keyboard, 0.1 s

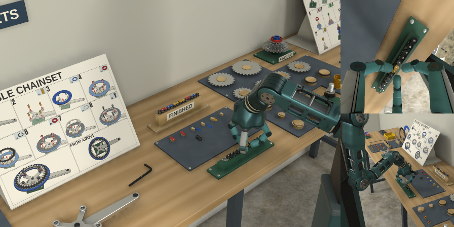R 200 811 1009, 0 100 0, 63 0 -78, 22, tips 0 -20 136, 17 10 136, -17 10 136. Base. Camera 843, -2 56 83, 100 3 0

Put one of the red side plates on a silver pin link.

> r4
